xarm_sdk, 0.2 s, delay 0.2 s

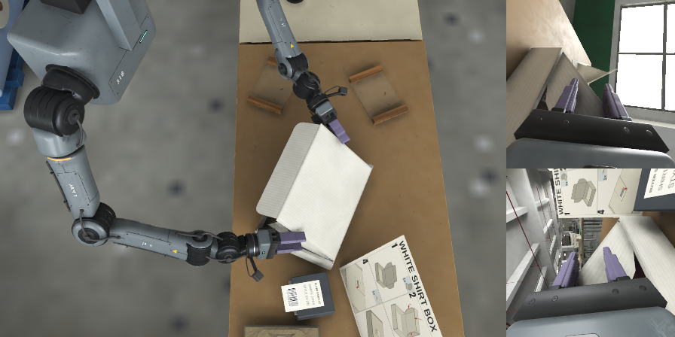R 638 -232 187, 86 47 -20, -8 -27 -96, 46. L 659 116 187, 79 -58 -21, 4 -28 96, 46. Base. Camera 717 -582 1603, -19 34 -92, 93 37 -5
right.set_servo_cartesian([637.7, -232.4, 187.1, -102.0, -11.4, -59.1])
right.set_gripper_position(419)
left.set_servo_cartesian([658.8, 115.8, 186.5, 102.2, -11.5, 51.5])
left.set_gripper_position(414)
base.move(0.0, 0.0, 0.0)

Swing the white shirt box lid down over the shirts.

right.set_servo_cartesian([621.7, -225.0, 153.1, -97.7, -18.0, -58.6])
right.set_gripper_position(382)
left.set_servo_cartesian([642.2, 110.4, 153.6, 97.8, -18.1, 51.0])
left.set_gripper_position(387)
base.move(0.1, -0.1, 0.0)
